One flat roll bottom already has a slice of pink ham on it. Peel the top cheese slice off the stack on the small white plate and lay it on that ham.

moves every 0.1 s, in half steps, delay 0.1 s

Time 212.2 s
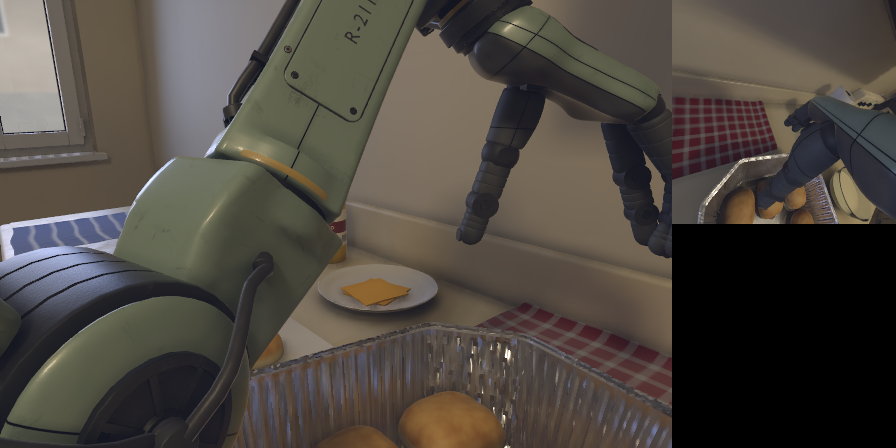C515 R545525339500600500599500485115t519487648i527625649m505626650r484626645e475526290

hold
Rm500498500
Ri497500500m500477498r500488501
Ri495500500m501448482r500451492
Ri493500499m502436455r502430465
Rm502455450r503442438
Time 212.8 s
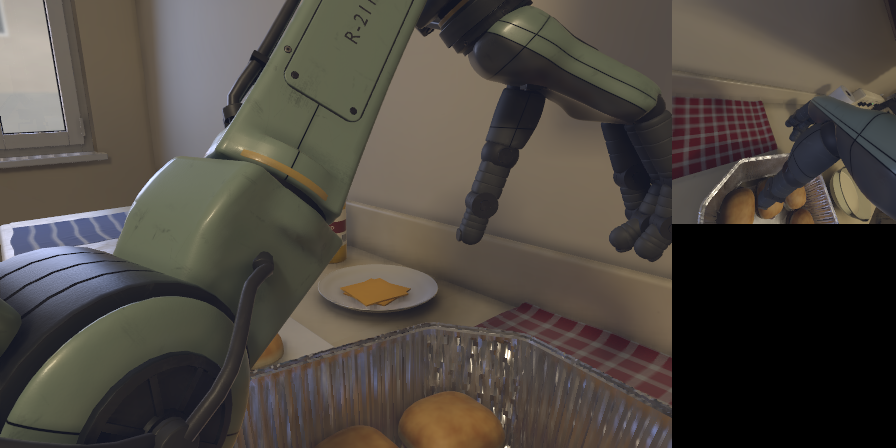C515 R545525339500600500599500485098t519487648i523624649m506584639r483590643e475526290

Rm502481465r503474446
Rm501496487r501495471
Rm500499493
Ri500501500m500500494
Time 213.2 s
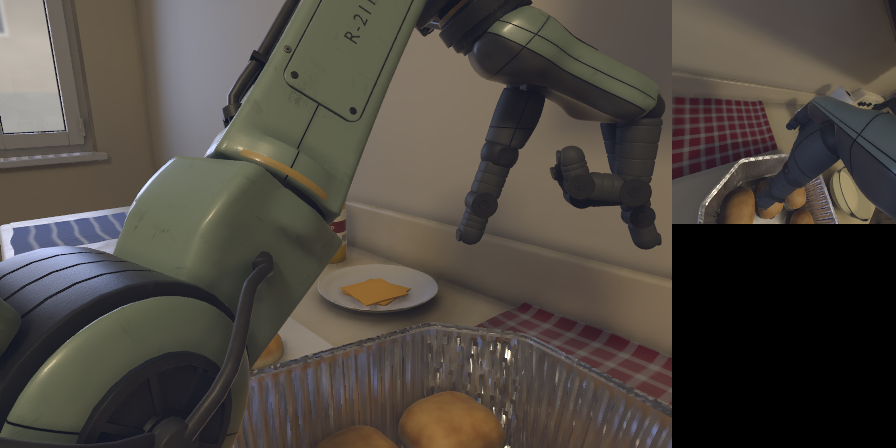C515 R545525339500600500599500485081t520487647i520621650m508553595r486548581e475526290

R496500514503498499500t500503501i500497500m500500496
R489502538506494502500t500507501i500493500
R482502565511488502500t500510501i500491500
R475504586513484502500t500511500i500491500
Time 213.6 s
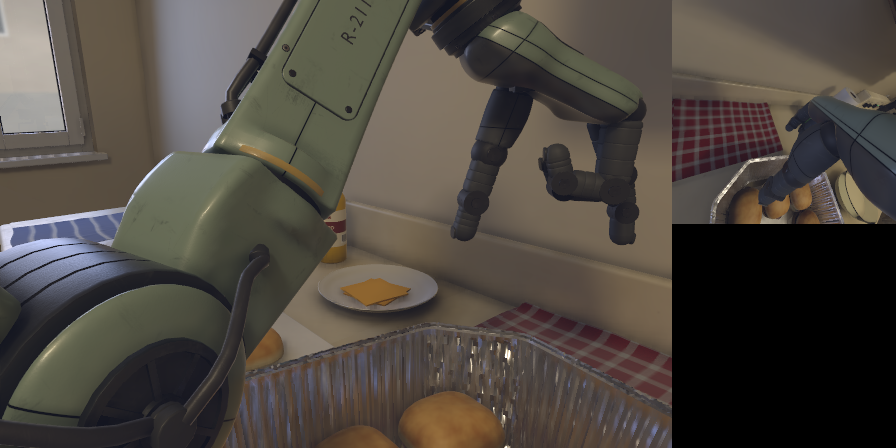C515 R543525345499600503599501488072t520492649i520615650m508553590r487548580e474526291

R472504594515484503500t500510500i500490500
R471504596516484501500t500510500i500490498
R472504594516484501500t500510500i500489492
R472504594518484502500t500510495i501490486
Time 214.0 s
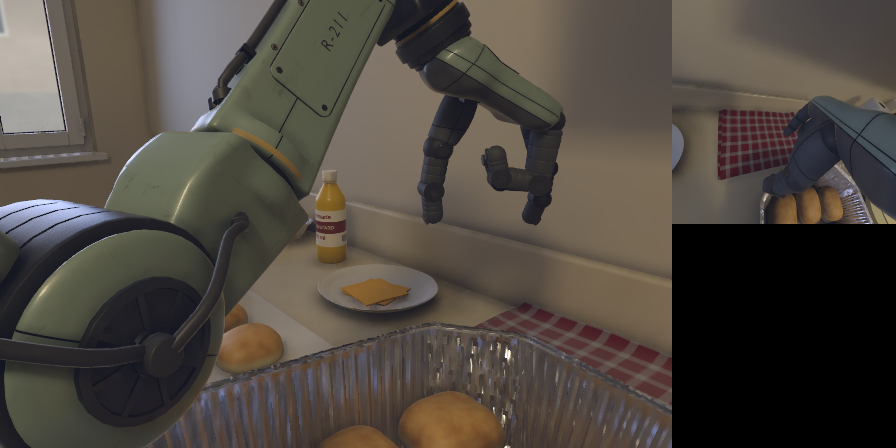C515 R537526366497599513600503500052t520506649i520601649m508553590r487548580e471522296

R472504594518484502500t501511488i502491484
R471506596518482502500t501510484i502492489
R474506595518482502500t501507486i501496495
R474506595518484502500t501506491i500497498
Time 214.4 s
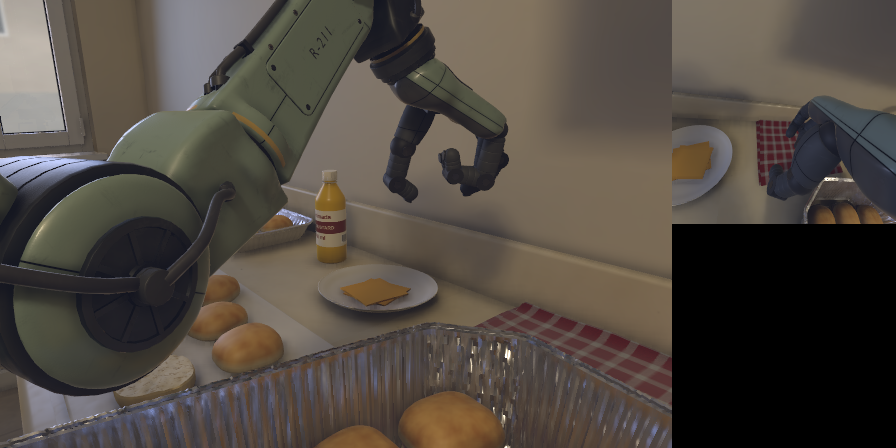C515 R530527387492597523599505514031t521520635i522588631m508553590r487548580e469517302

R474506595518484502500t501504496i500496500
R474508595518484502500t500503498
R474508595519484500500i500498500
R474510595519484500500t500502500
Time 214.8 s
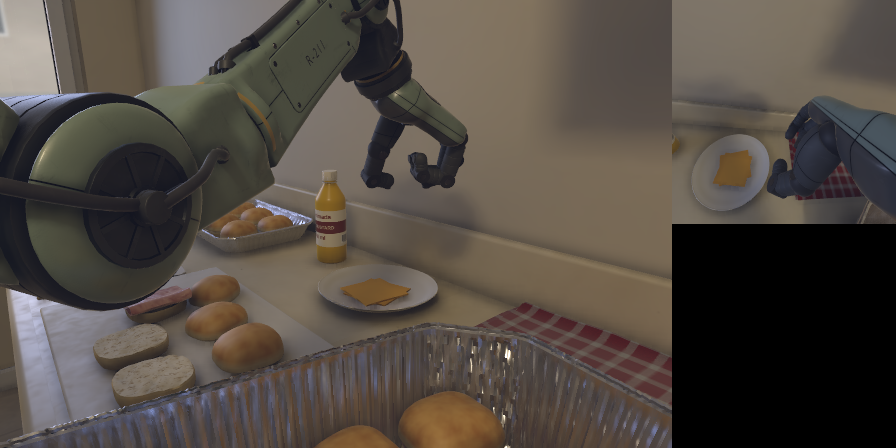C515 R524529409486593533596505527024t522525629i522584631m508553590r487548580e467510307

R476512589518486502500t501500500i500499499
R478512578516488501500t501503500i501496499m500500498r500500498
R484514561513490502500t500502500i500500501m500499500r500500499
R489516543512492500500t500502500i500499500
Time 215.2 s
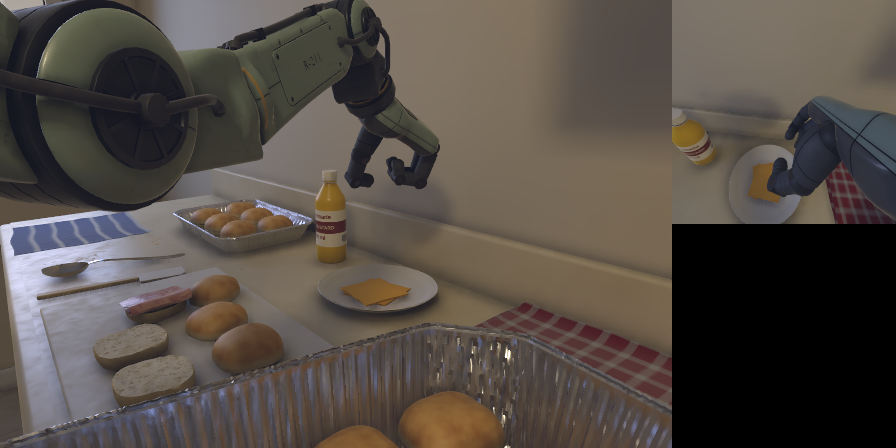C515 R518532428481589541593503537021t522527629i523582630m508553589r487548579e466500312

R495512523507494500500i500502500m500500501r500500501
R499506509i500501500
hold
hold
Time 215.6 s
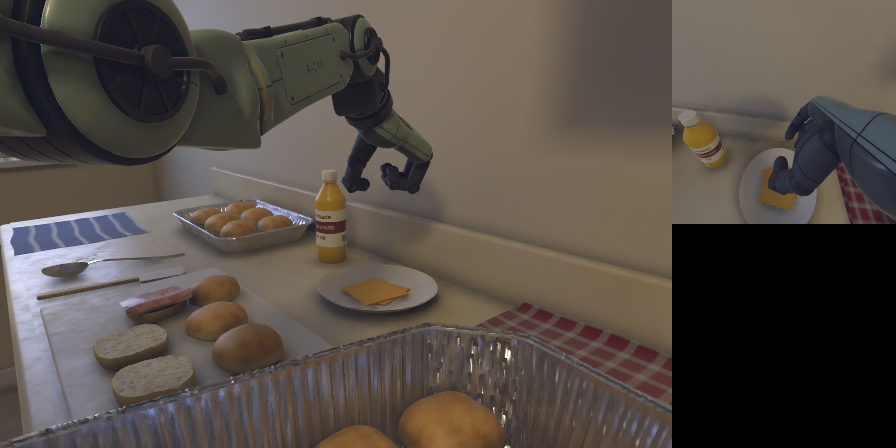C515 R517534432479588543591502541020t522528629i523584630m508552590r487548580e466494314

hold
R500504500
R500514500e499518497
R498526499e498536499
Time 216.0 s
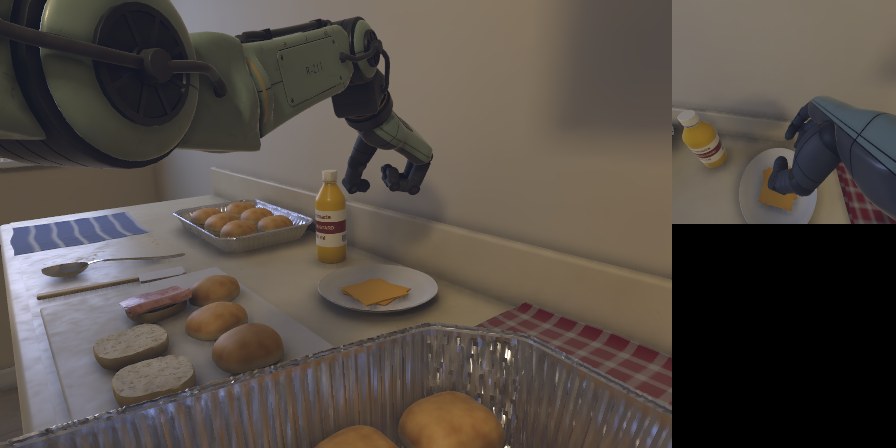C515 R517535432479588543591502541021t522528629i523584631m508552590r487548580e466495314

R498540499e498546499
R500546500e498546499
R500556500e498548499
R500552500e498546499
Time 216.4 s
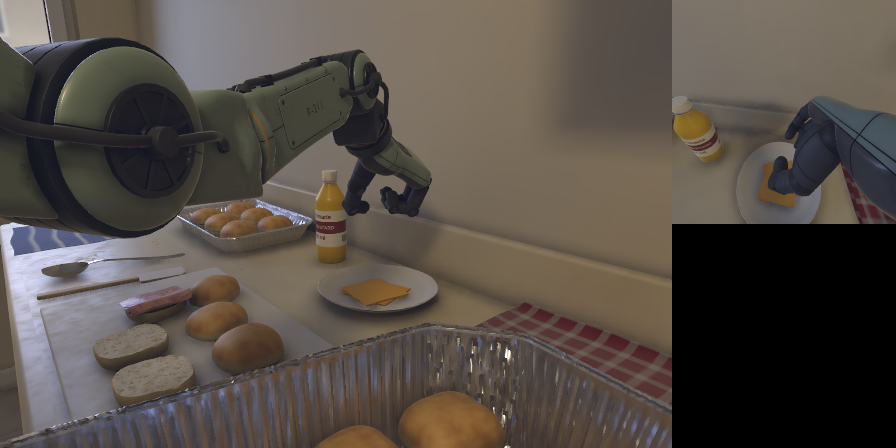C515 R517545432479588543591502541021t522528629i523584631m508552590r487548580e466504314

R500546500e500546500
R500540500e500544500
R501542498e500544500
R501542498e500544500
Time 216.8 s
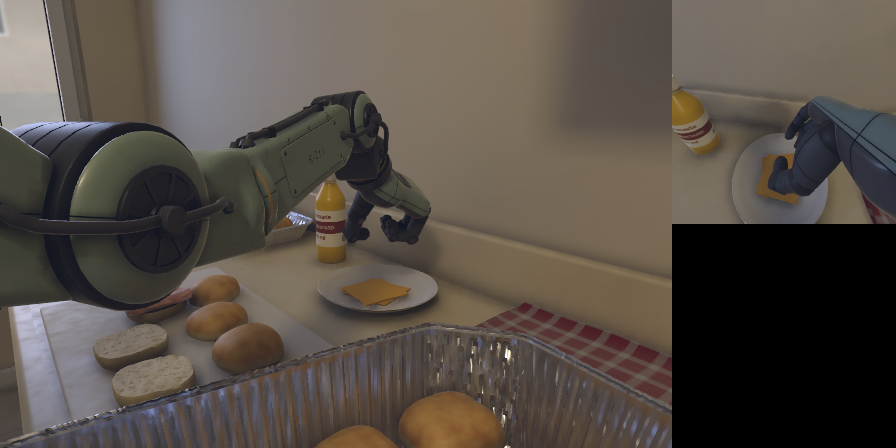C515 R517555432479588543591502541021t522528629i523584631m508552590r487548580e466514314

R500544500e500544500
R500544500e500544500
R500540500e500546500
R500534500e500544500
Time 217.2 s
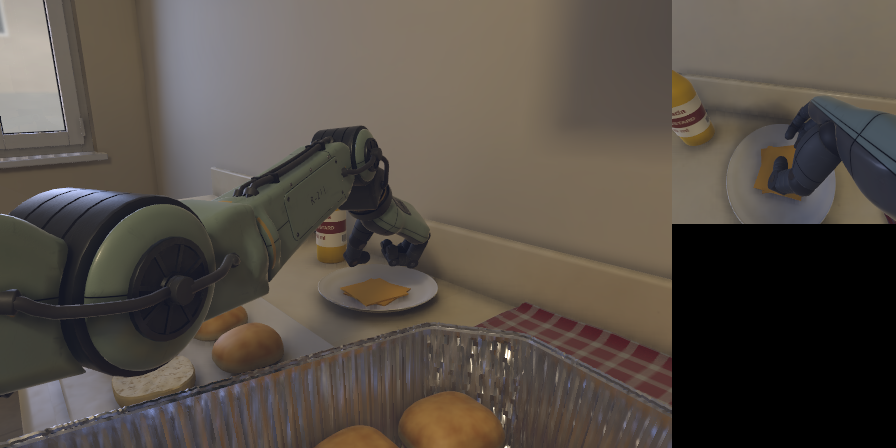C515 R517565432479588543591502541021t522528629i523584631m508552590r487548580e466524314

R500522500e500532500
Re498512499
hold
hold
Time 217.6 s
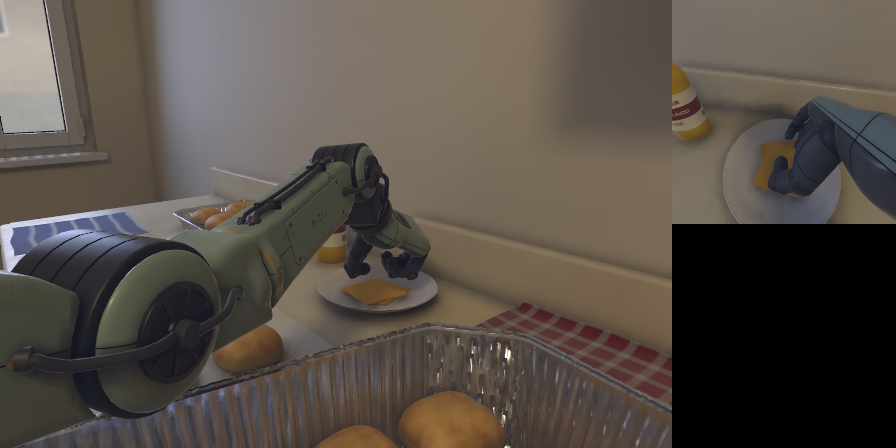C515 R517569432479587544591502541021t522528629i523584631m508552590r487548580e466530314

hold
hold
R495510497498498499500
R491518492497496498500
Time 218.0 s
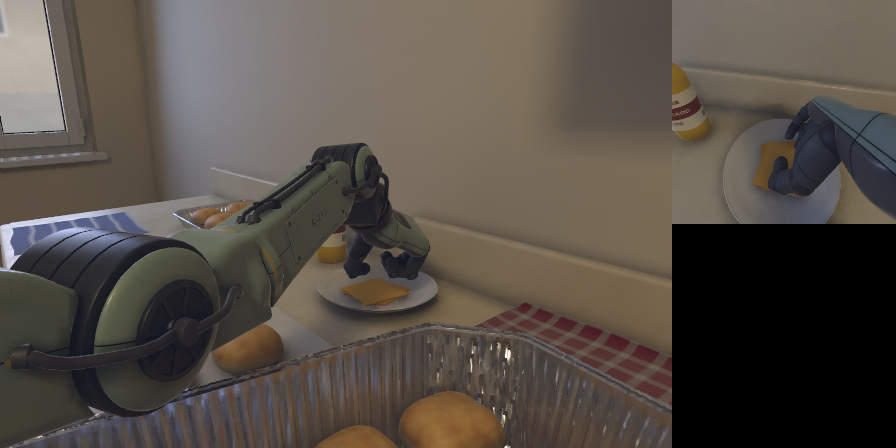C515 R517569432479588543591502541021t522528629i523584631m508552590r487548580e466530314

R491524492495494497500
R495526497493494496500
R497526498
R498522499498498499500
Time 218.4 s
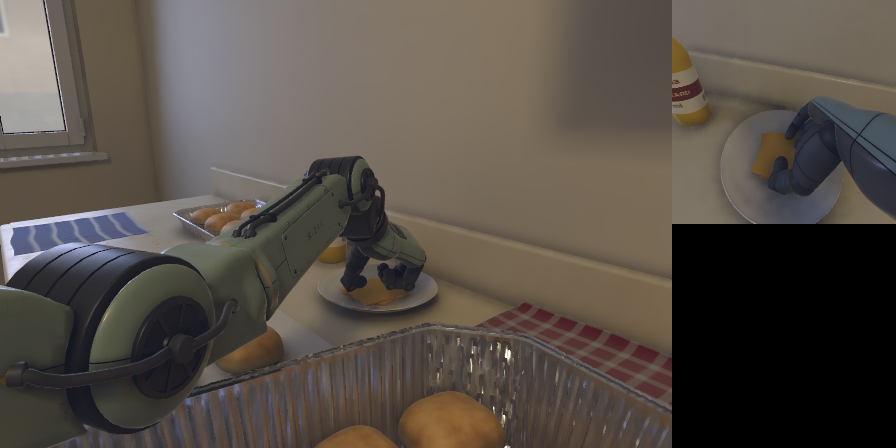C515 R515575431480590539590501544021t522528629i523584631m508552590r487548580e465532314

R500520500
R500516500
R499516497
R500516500499500502500i499501501
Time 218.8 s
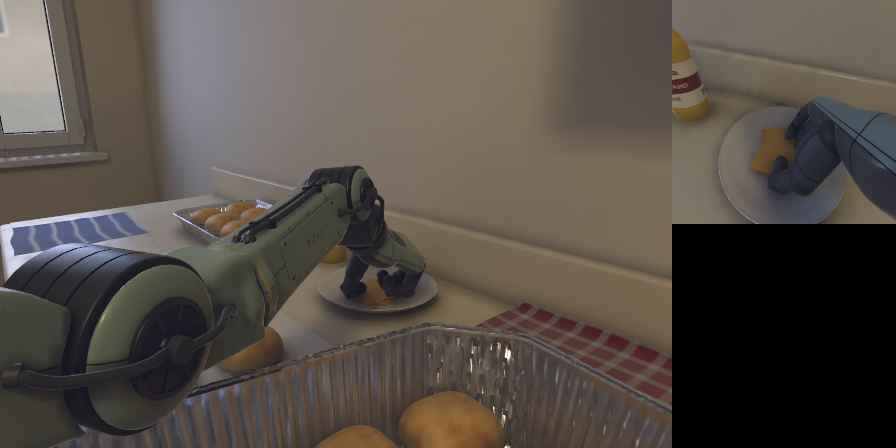C515 R515577431480590539589500545020t523529628i523583630m508552590r487548580e465532314

R500516500
Rt499500501i499502501
hold
R499518497
Rt499501500i500500501
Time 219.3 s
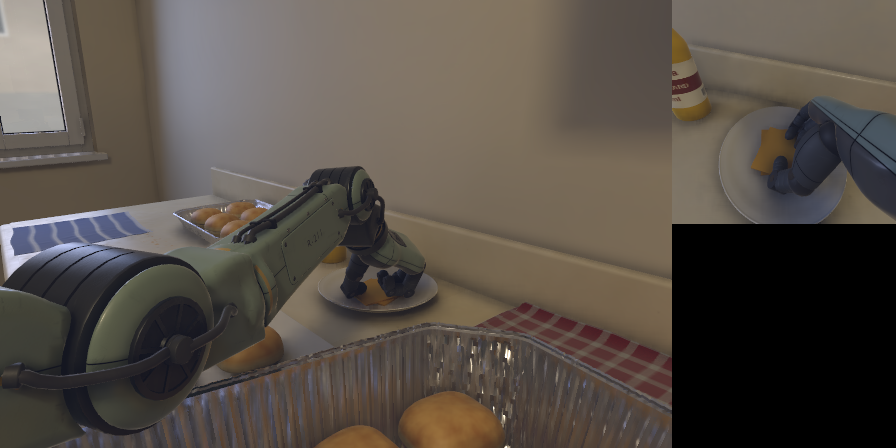C515 R515577431480590539589501545020t523529628i523583630m508552590r487548580e465532314

R501520498t499505500i500496501
hold
Rt499499501i500496501
Ri500496501
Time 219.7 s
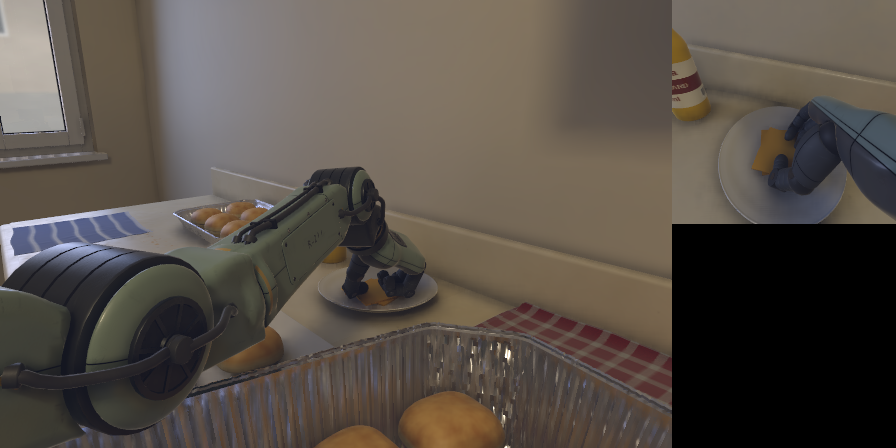C515 R515577431480590540589500545015t523532628i523580629m508552590r487548580e465532314

Ri500496501
Ri500496501
Ri500496501
Ri500496501
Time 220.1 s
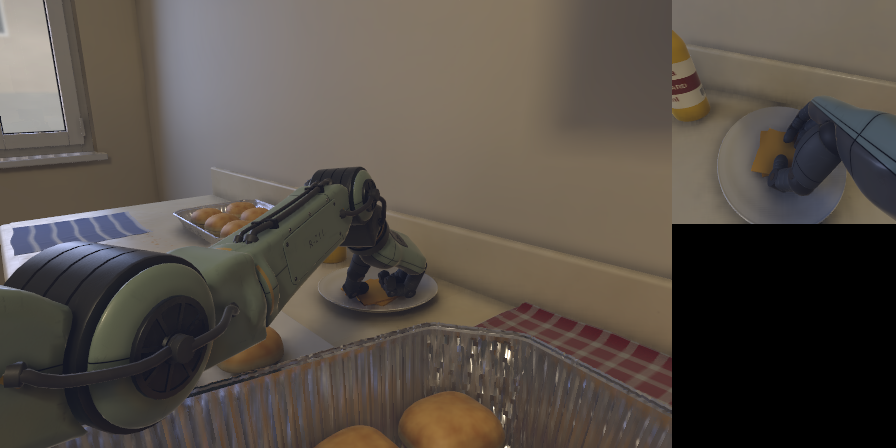C515 R516577431480590540589501545014t523531628i524575630m508552590r487548580e465532314

Ri500496501
Ri500496501
Ri501496501
Ri501496501
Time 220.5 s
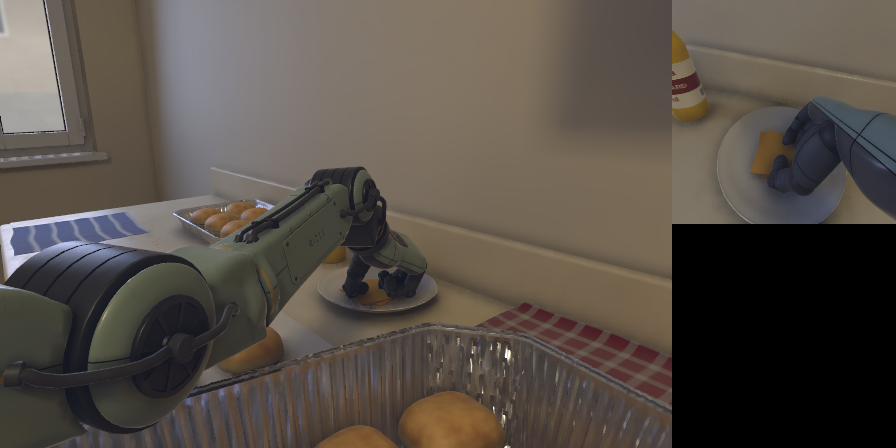C515 R516577431479590539589501545012t523530628i524570630m508552590r487548580e465532314

Ri500496501
Ri500496501
Ri500496501
Ri500496500
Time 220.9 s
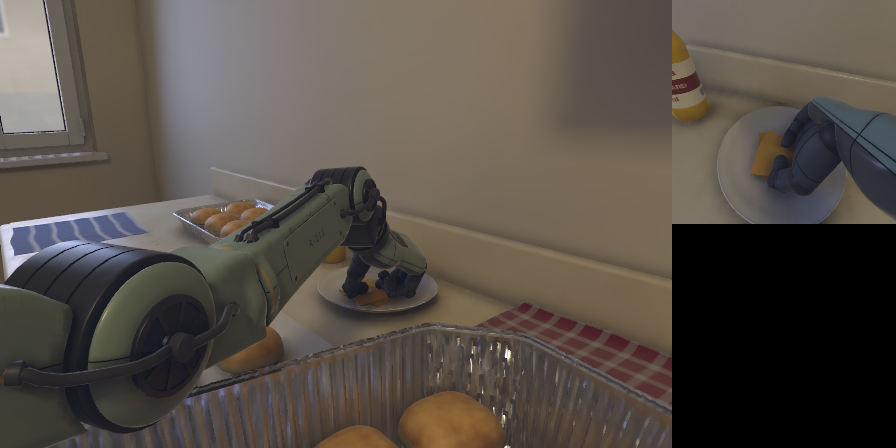C515 R515577431479590539589501545010t523530628i525565630m508552590r487548580e465532314

Ri501496500
Rt499500500i500500501
Rt499508498i501494496m500500498r500500498
Rt500517495i502487491m500499496r500500496
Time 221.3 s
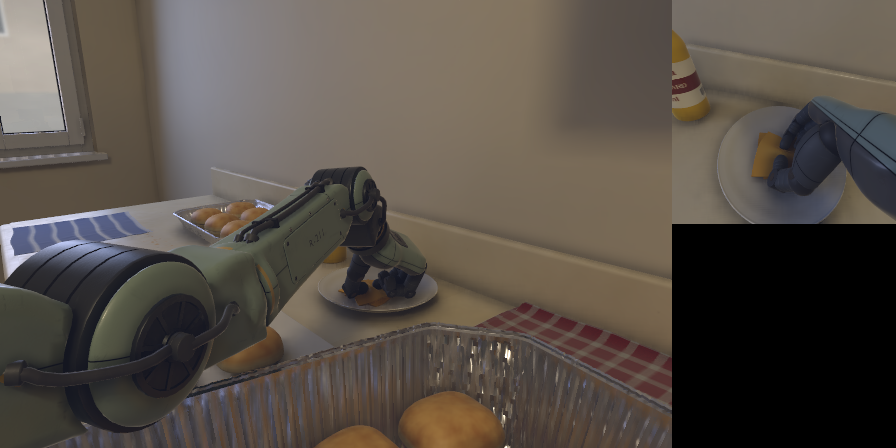C515 R515577431479590539589501545007t524530628i526561630m508552590r487548580e465532314

Rt501522492i504482487
Rt501519493i504483488m500500496r500500496
Rt501519493i504482488m500500496r500500497
Rt501519492i504482487m500500496r500500497
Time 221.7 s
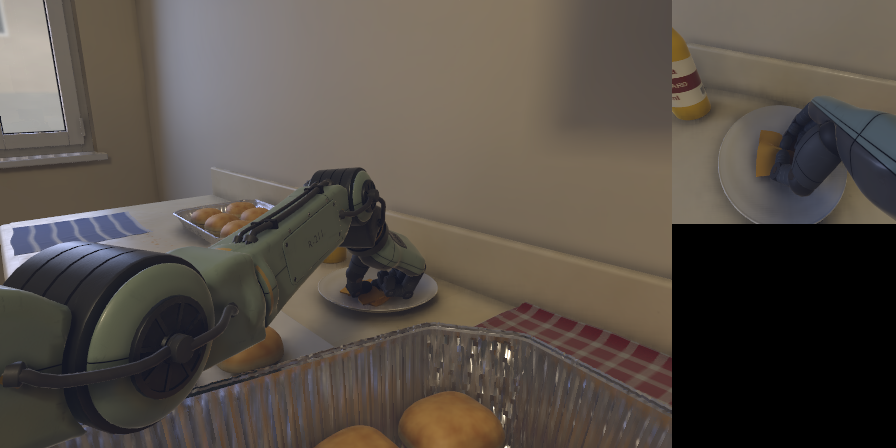C515 R515578431479590539589501545000t524539627i526559629m508552585r487548575e465532314

Rt501519491m500500496r500501497
Rt501520490m500500496r500501497
Rm500500496r500501497
Rr500501497
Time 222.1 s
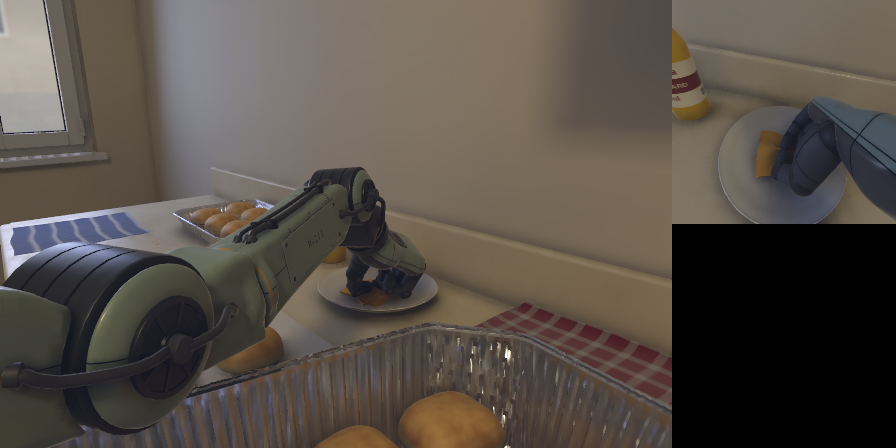C515 R515577431479590539589501545000t524539627i526559629m508552580r487549571e465532314

R500516500m500501498
R500512500m500501498r500501498e498496499
R500502500m500502498r500502499e498486499
R500488500e498476499
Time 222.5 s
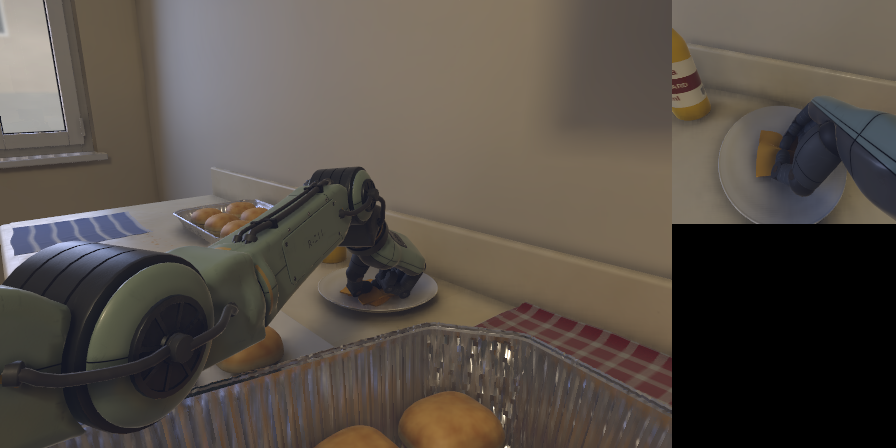C515 R515577431479590539589501545000t524539627i526559629m508553577r487550568e465532314

R498470499e500466500
R498454499t502520490e500458500
R498444499e500456500
R500448500e500456500
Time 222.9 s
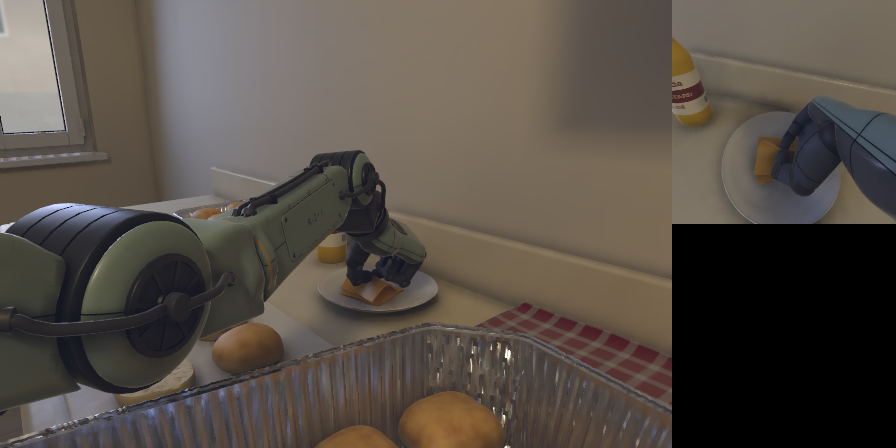C515 R515571431479590539589501545000t523539628i526559630m508554576r487552568e465525314

R500454500e500456500
R500458500e500456500
R500456500e500456500
R501456498e500458500
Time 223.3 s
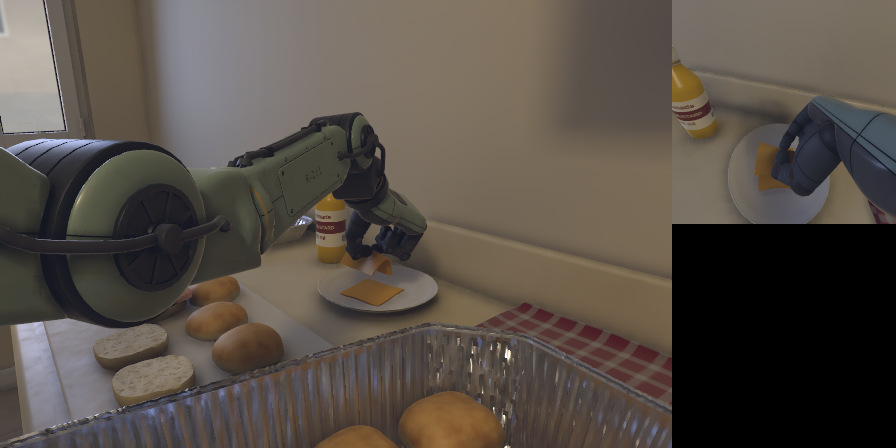C515 R515561431479590539589501545000t523540628i526559630m508554576r487552568e465515314

R501458498e500458500
R500458500e500458500
R500462500e500460500
R498462499e500460500
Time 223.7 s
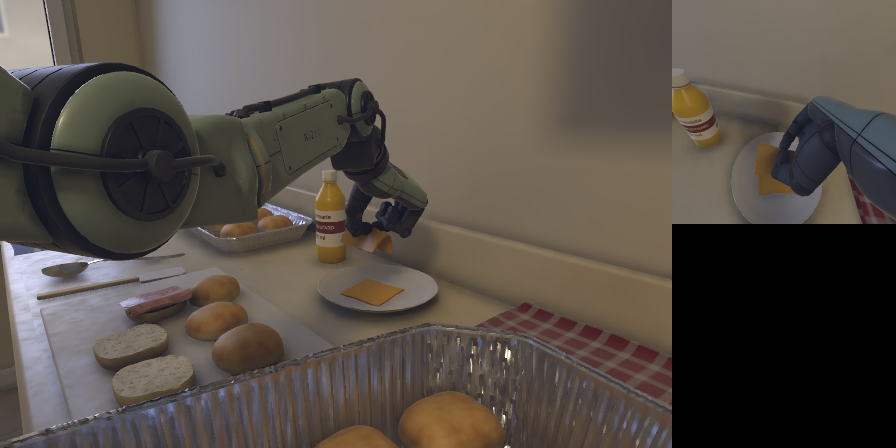C515 R515551431479590539589501545000t523540628i526559630m508554576r487552568e465505314

R498458499e500458500
R500454500e500456500
R501456498e500458500
R501458498e500458500
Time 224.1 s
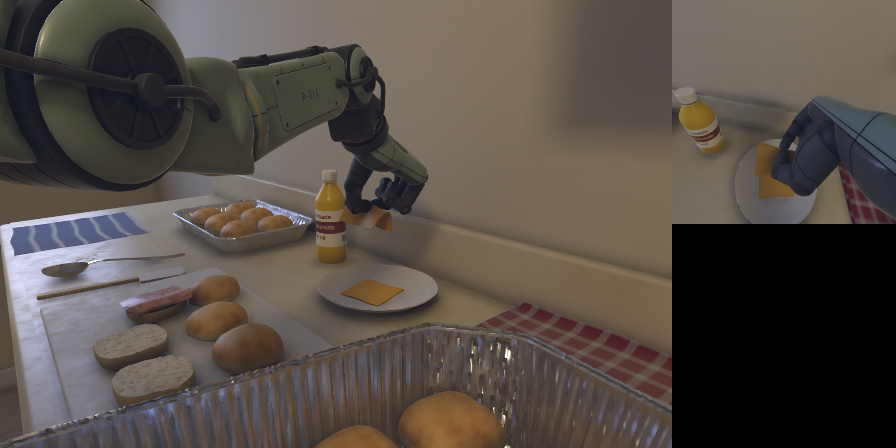C515 R515542431479590539589501545000t523540628i526559630m508554576r487552568e465496314

R500460500e500458500
R500460500e500460500
R498466499e500462500
R498476499e500466500
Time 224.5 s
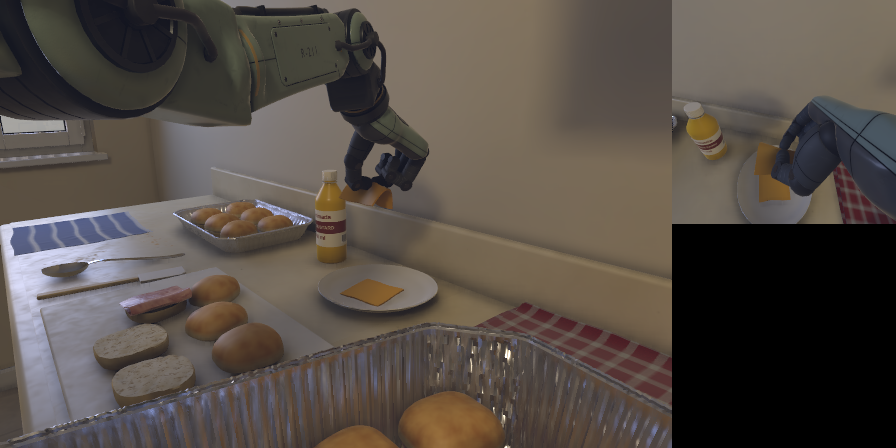C515 R515533431479590539589501545000t523540628i526559630m508554576r487552568e465487314

R500490500
hold
hold
hold
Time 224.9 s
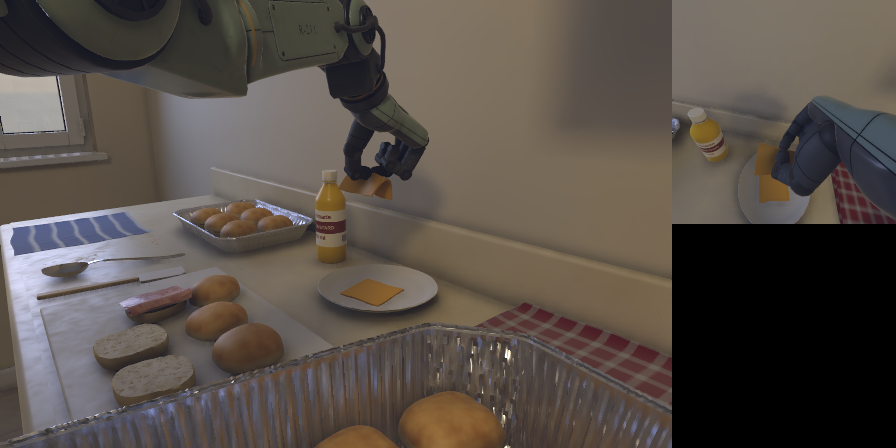C515 R515530431479590539589501545000t523540628i526559630m508554576r487552568e465482314

hold
R495498497
R474500495
R451506492499502497500
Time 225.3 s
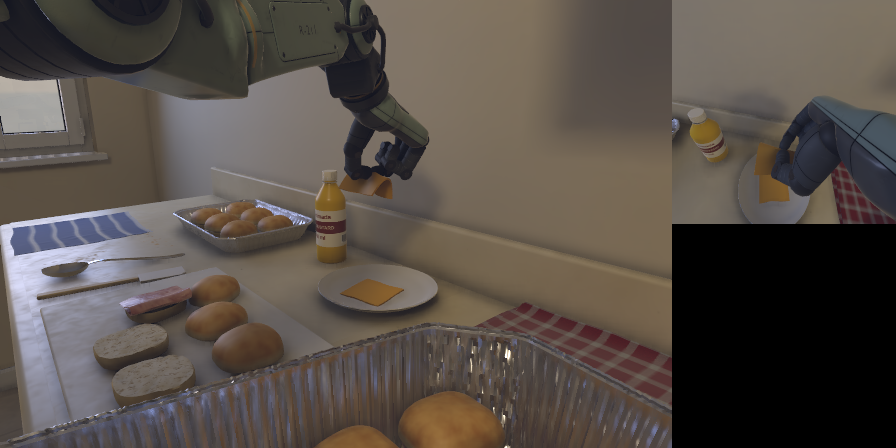C515 R515530431479590539589501545000t523540628i526559630m508554576r487552568e465483313

R429510488499504497500
R416512486499504497500
R409514486
R404516486499504497500
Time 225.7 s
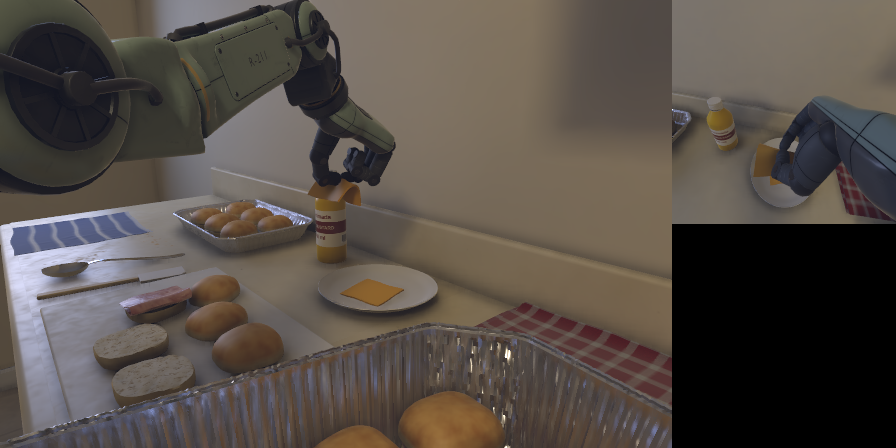C515 R501532428482590539590499543000t523540628i526559630m508554576r487552568e456499310

R403520485
R403522485499504497500
R404522486
R404522486498502499500
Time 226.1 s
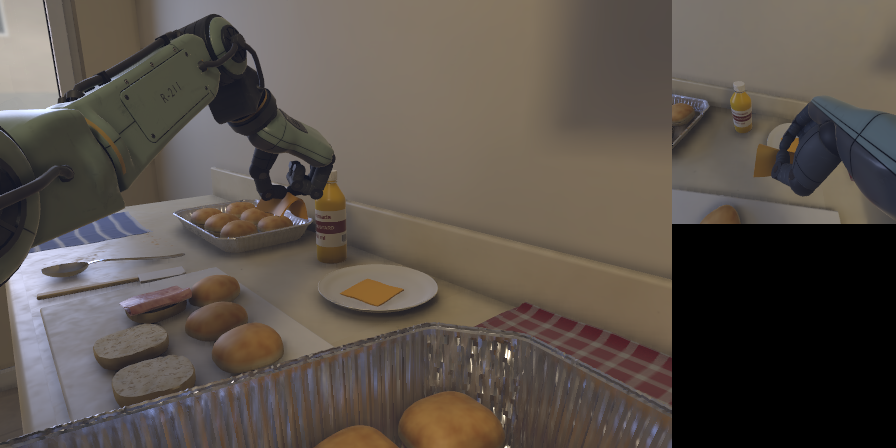C515 R480536424485591540592497540000t523540628i526559630m508554576r487552568e443512306

R406524484499504497500
R406524484499504497500
R406526484499504497500
R407528485499504497500
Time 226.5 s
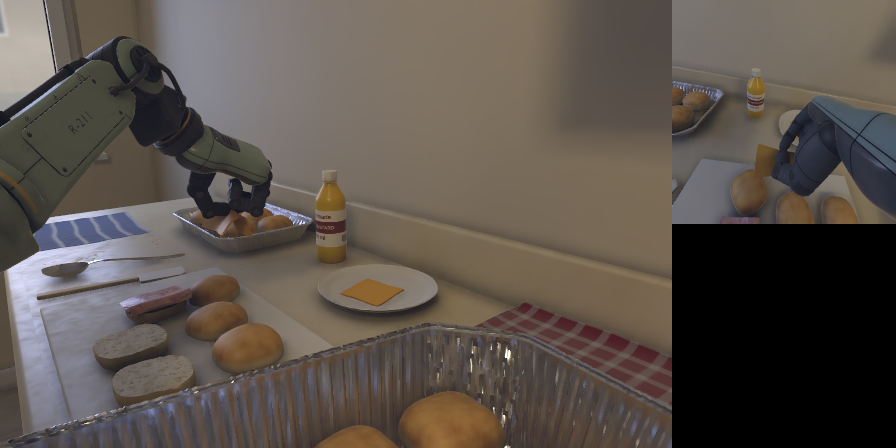C515 R459541421488591540593495537000t523540628i526559630m508554576r487552568e431519301

R416530486
R428528489498502499500
R446526491499502497500
R461524494
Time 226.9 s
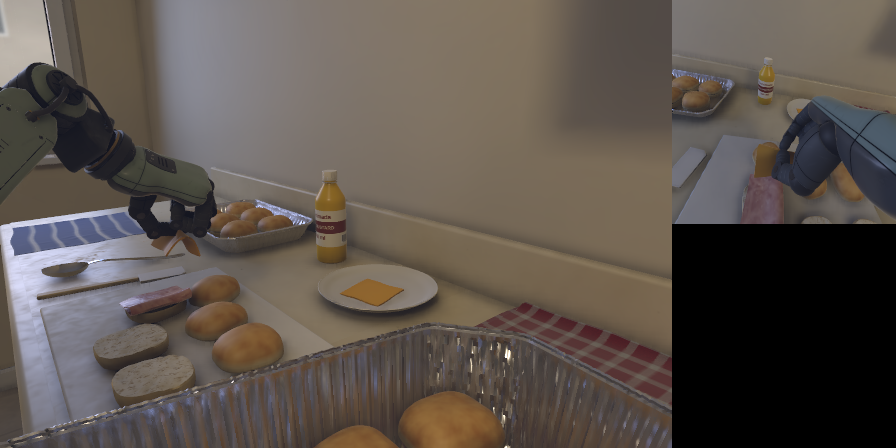C515 R441547417491591540594494535000t523540628i526559630m508554576r487552568e421524297

R478514497
R491504499
hold
hold
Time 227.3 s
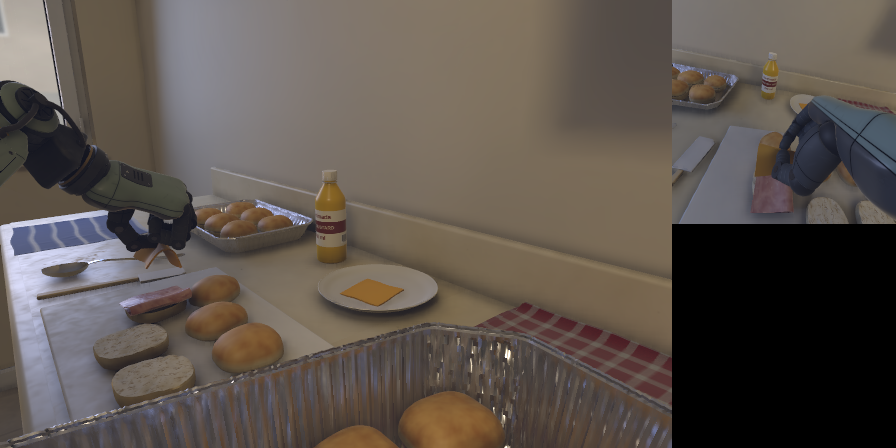C515 R435551416492591540594493534000t523540628i526559630m508554576r487552568e419525296

R497512501499502502500
R494526501
R491536503
R491540503
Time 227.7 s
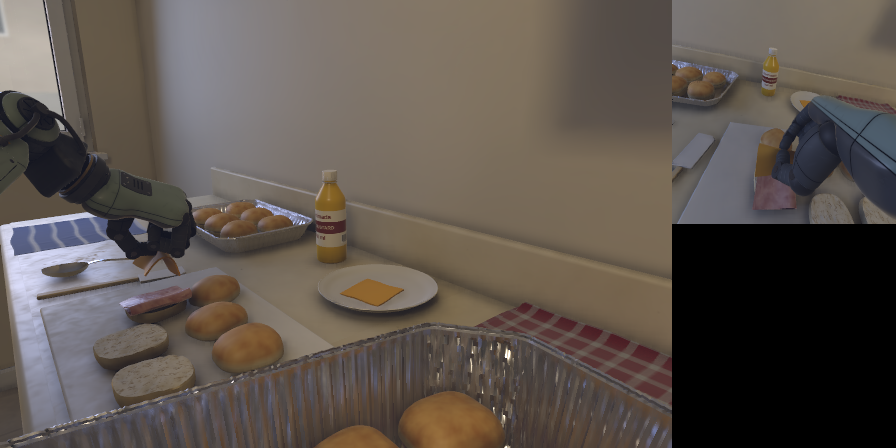C515 R434555417492591540594494534000t523540628i526559630m508554576r487552568e418525296

R489536498
R488530492
R488528490
R489526491
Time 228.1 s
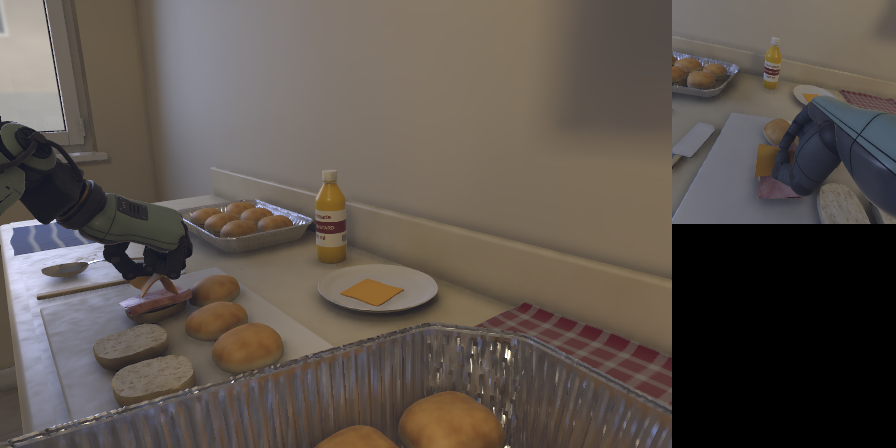C515 R432563416492591540594494534000t523540628i526559630m508554576r487552568e417526295

R491522492
R493518493
R493514496
R495512497
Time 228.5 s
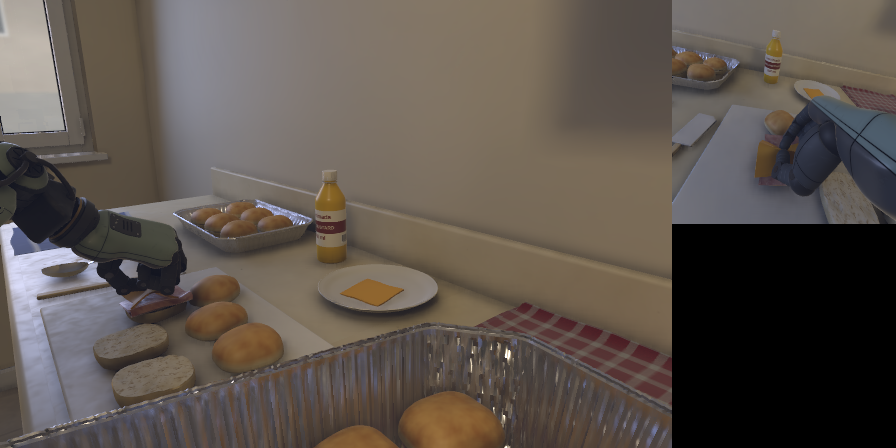C515 R430567414492591540594494534000t523540628i526559630m508554576r487552568e417528292

hold
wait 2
Rt502518491i504484487m500500501r500499501
Rt501508496i501498495m500498504r500498505
Rt500497500i498515500m500498511r500497509
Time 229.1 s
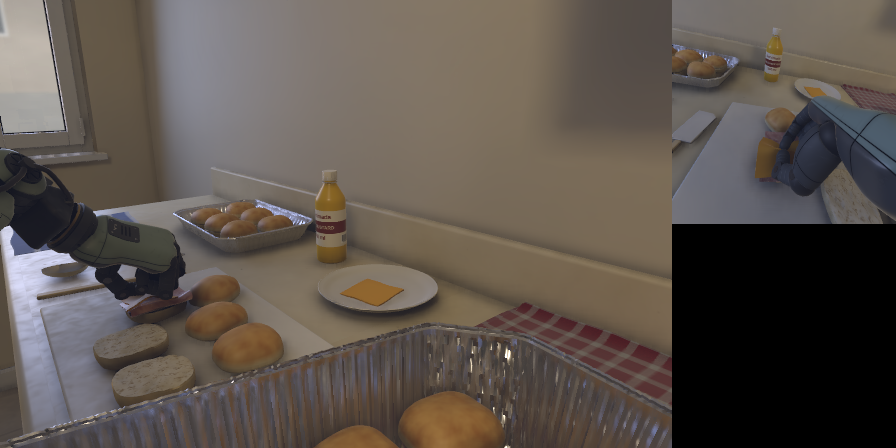C515 R429569414492591540594494534000t523540628i526559630m508554576r487552568e416528292

Rt499493501i497520501m500499507r500500508
Rt499490503i497520502m500500504r500499507
Rt500494502i499509501m500500503
Rt500498500i500502500m500500505
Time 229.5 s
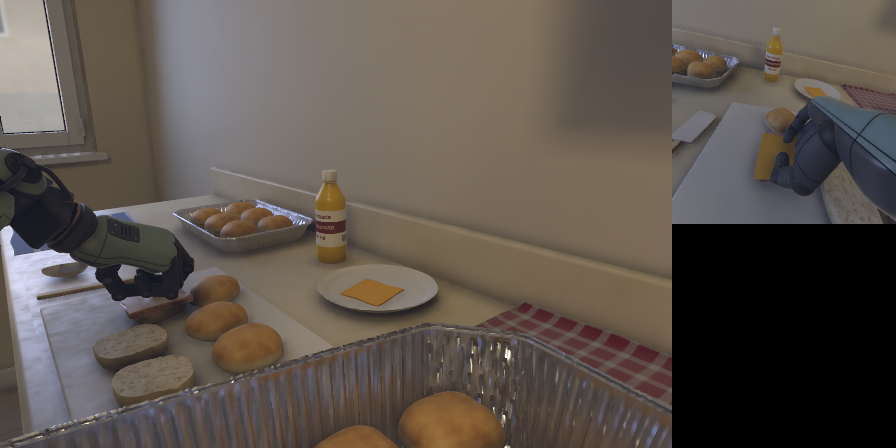C515 R429569414492591540594494534012t522534628i523579631m508552584r487550578e416528292

Ri500499500
R500488500t500496500i500503500
R499466497t500493501i499507500
R500444493t499490502i498510502
